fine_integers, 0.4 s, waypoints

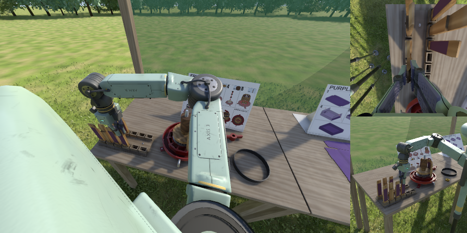R 328 482 908, 0 0 -100, 91 41 0, 7. Base. Camera 220 51 1352, 56 45 -69, 62 -78 0
32838,48246,90822,-17085,-26363,-35,702,0,0,0

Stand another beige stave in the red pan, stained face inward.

34868,47307,95822,-17090,-26361,-58,16,6,11,0
